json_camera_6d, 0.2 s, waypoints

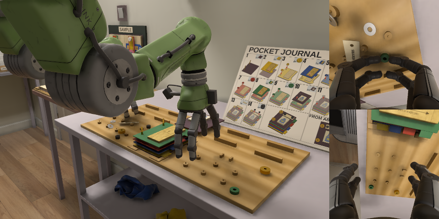R 86 81 686, 11 95 28, 55 -29 78, 120, tips 18 -68 147, 18 68 147, -18 68 147, -18 -68 146. L -127 20 1053, 24 89 38, -27 -32 91, 14, tips 18 16 130, 18 -14 131, -18 -11 129, -18 11 129. Base. Camera 1183, -2 -94 -33
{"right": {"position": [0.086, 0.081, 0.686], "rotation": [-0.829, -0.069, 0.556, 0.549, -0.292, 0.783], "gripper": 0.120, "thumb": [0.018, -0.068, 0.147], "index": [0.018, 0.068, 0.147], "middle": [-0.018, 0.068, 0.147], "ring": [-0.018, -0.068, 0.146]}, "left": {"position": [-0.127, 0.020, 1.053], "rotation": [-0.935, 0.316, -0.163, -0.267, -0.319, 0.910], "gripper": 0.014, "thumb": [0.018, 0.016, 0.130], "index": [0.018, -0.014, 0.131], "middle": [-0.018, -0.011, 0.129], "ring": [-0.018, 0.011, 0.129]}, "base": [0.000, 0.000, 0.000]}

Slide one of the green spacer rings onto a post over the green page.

{"right": {"position": [0.118, 0.102, 0.642], "rotation": [-0.862, 0.005, 0.506, 0.482, -0.297, 0.824], "gripper": 0.120, "thumb": [0.018, -0.067, 0.147], "index": [0.018, 0.068, 0.147], "middle": [-0.018, 0.068, 0.147], "ring": [-0.018, -0.067, 0.147]}, "left": {"position": [-0.115, 0.012, 1.036], "rotation": [-0.935, 0.315, -0.163, -0.266, -0.319, 0.910], "gripper": 0.000, "thumb": [0.018, 0.014, 0.129], "index": [0.018, -0.011, 0.129], "middle": [-0.018, -0.011, 0.129], "ring": [-0.018, 0.011, 0.129]}, "base": [0.000, 0.000, 0.000]}
